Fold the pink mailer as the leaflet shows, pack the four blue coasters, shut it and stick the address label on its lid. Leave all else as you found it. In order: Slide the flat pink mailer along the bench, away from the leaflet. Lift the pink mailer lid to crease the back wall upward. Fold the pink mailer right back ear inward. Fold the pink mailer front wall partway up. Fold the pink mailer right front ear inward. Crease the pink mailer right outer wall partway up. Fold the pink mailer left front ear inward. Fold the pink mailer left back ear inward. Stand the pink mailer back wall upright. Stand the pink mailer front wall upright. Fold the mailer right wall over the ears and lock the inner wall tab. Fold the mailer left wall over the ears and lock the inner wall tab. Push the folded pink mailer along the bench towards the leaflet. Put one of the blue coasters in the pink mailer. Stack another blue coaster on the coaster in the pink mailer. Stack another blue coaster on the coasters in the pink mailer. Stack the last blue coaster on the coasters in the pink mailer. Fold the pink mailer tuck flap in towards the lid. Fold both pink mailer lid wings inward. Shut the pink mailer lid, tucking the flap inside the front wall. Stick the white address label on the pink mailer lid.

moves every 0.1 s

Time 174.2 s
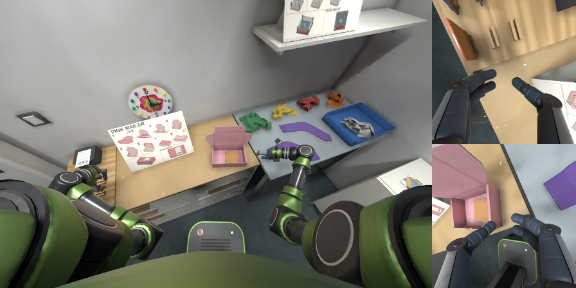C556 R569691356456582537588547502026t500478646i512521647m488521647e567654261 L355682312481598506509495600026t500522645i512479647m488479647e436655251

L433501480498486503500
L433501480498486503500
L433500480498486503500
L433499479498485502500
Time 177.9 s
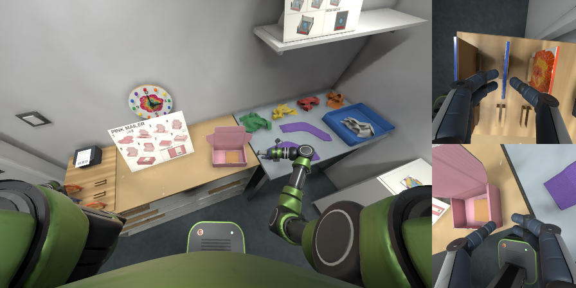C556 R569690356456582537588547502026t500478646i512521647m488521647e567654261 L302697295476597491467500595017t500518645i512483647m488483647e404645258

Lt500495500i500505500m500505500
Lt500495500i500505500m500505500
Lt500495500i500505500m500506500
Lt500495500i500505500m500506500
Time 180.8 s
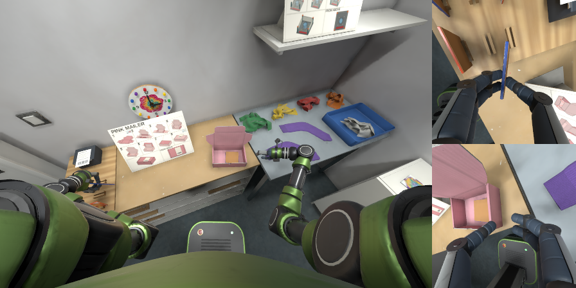C556 R569690356456582537588547502026t500478646i512521647m488521647e567654261 L348683310485597520506481598000t500509644i512491646m488492647e433655250

L568493524509516495500
L567493524509516495500
L567493524509515495500
L567494524509515494500
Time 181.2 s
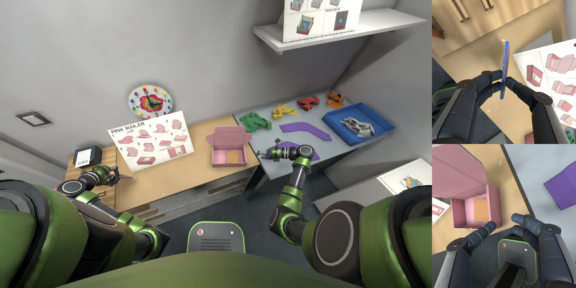C556 R569691356456582537588547502026t500478646i512521647m488521647e567654261 L373680320496595532524470592000t500509644i512491646m488492647e444656246

L567494524508515494500
L567494524508515494500
L567495524508515495500
L567495524508514495500
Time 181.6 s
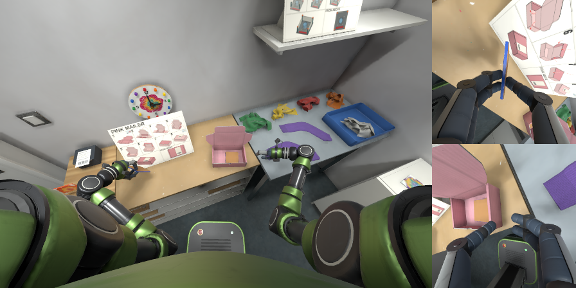C556 R569691356456582537588547502026t500478646i512521647m488521647e567654261 L396678328508591540537460584000t500509644i512491646m488492647e451656241

L567496524508514495500
L567497524508515494500
L567498523507515494500
L566499523507515494500
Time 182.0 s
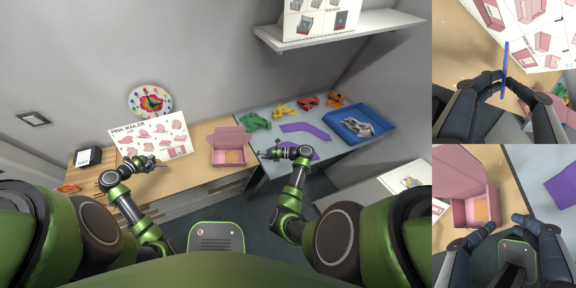C556 R569691356456582537588547502026t500478646i512521647m488521647e566654261 L419677337520587545548451573000t500509644i512491646m488492647e454655235

L567500523507515495500
L567501522507515495500t500487494i500513494m500514493
L568502522507515495500
L568503521507515495500
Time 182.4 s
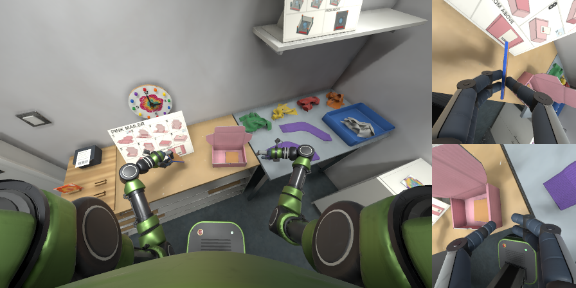C556 R569691356456582537588547502026t500478646i512521647m488521647e567654261 L438677343531583546555445562000t500509645i512491646m488492647e452655232

L568504521506516496500
L568505520506516496500
L568507519506516496500
L568508518506516496500
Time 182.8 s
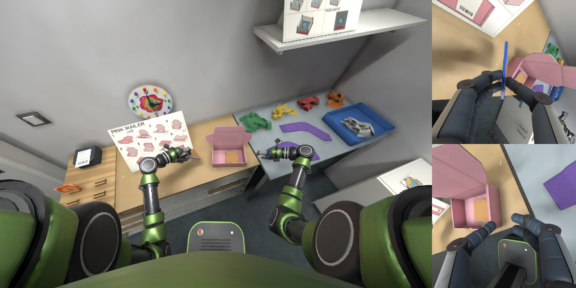C556 R569691356456582537588547502026t500478646i512521647m488521647e566654261 L465679351544578545563438546000t500509645i512491646m488492646e448656234

L568510517506516496500
L568511517506517497500
L569513516506517497500
L569514515506517497500
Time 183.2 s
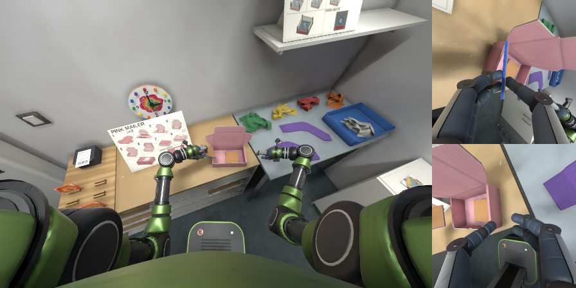C556 R569691356456582537588547502026t500478646i512521647m488521647e566654261 L485682356554574541568434531000t500509645i512491646m488492646e446656243

L569516514505517497500
L568517513505517498500
L566517512505517498500
L557516509505515499500
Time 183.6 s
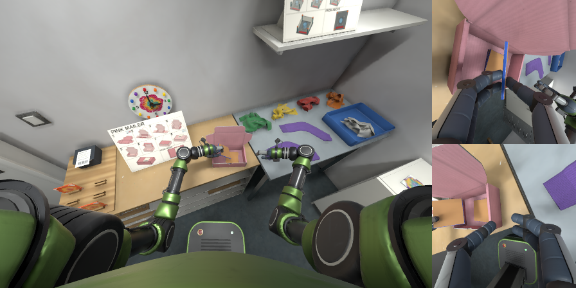C556 R569691356456582537588547502026t500478646i512521647m488521647e566654261 L511689361564570532571430512000t500509645i512491646m488492646e447656255

L545513507504512499500
L527508504
L513503501501504499500
hold
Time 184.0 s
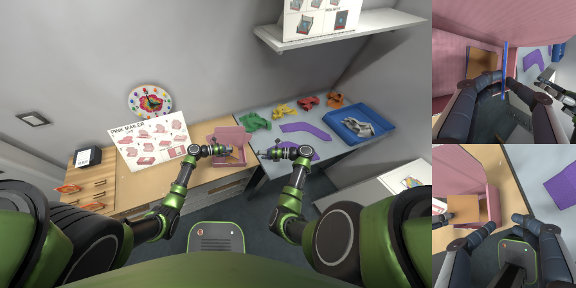C556 R569691356456582537588547502026t500478646i512521647m488521647e566654261 L523692362567569528571429502000t500509645i512491646m488492646e450654263

hold
L499499500
L499499500
L499504500
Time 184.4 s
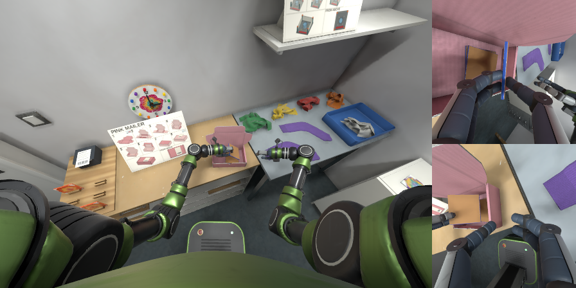C556 R569691356456582537588547502026t500478646i512521647m488521647e566654261 L523692362568568527571429501000t500509645i512491646m488492646e451654264

L499512499
L499520499
L499524498
L500521498
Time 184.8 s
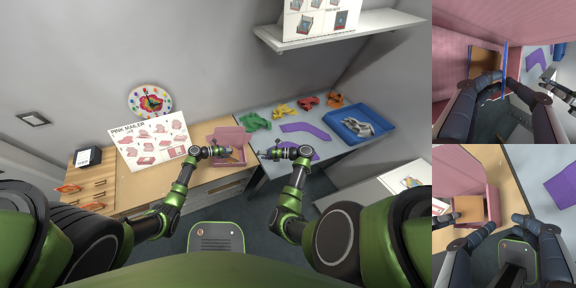C556 R569691356456582537588547502026t500478646i512521647m488521647e566654261 L523698362568568527571429501000t500509645i512491646m488492646e451654265

hold
L500505499
hold
L499499499
hold
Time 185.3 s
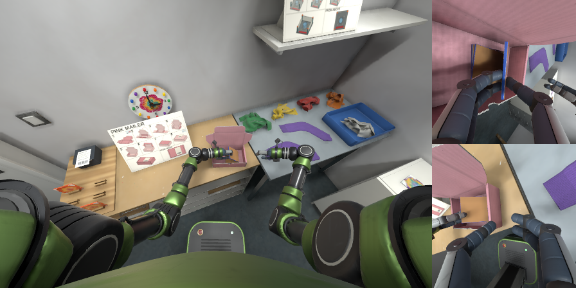C556 R569691356456582537588547502026t500478646i512521647m488521647e566654261 L523701362568568527571429501000t500509645i512491646m488492646e451654266

hold
hold
L498499499
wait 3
L496507499500500507500t500490496i500510496m500510496
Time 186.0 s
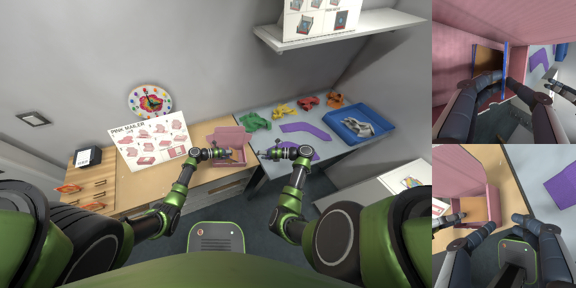C556 R569691356456582537588547502026t500478646i512521647m488521647e566654261 L523701362568568527571429501000t500509645i512491646m488492646e451654266

L493515499500500514500t500497499i500504499m500503499
L490521499500500521500t500501500i500499500m500499500
L488520499500500523500t500502500i500498500m500498500
L484513499499500523500t500504500i500498499m500497499
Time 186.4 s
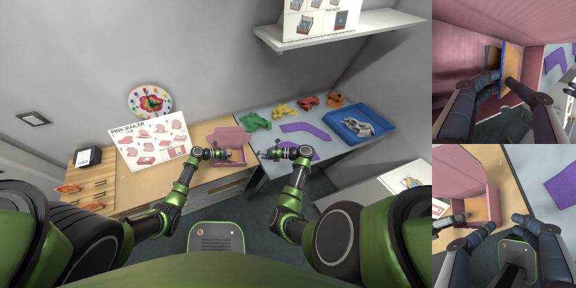C556 R569691356456582537588547502026t500478646i512521647m488521647e566654261 L520707362554580527583444501005t500511645i512487648m488490647e451654266

L479502498499500521500t500504500i500498499m500496499
L477484496499498519500t500511500i500493498m500489499
L476468493499496517500t500512500i500492498m500488499
L469457488498492512500t500508500i500494499m500489499
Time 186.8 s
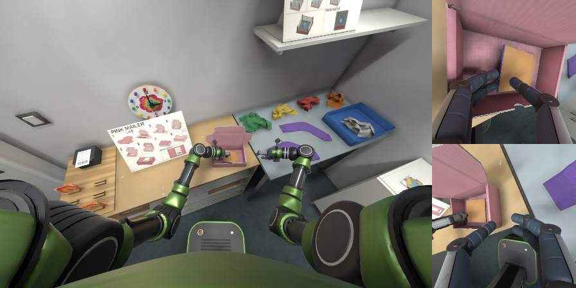C556 R569691356456582537588547502026t500478646i512521647m488521647e566654261 L512705361534590527593464503022t500520645i512481646m488481646e451654263

L460456482497489508500t500502500i500497500m500497500
L450459477496486504500i500500501m500501501
L446462475495485502500
L443466474495484501500
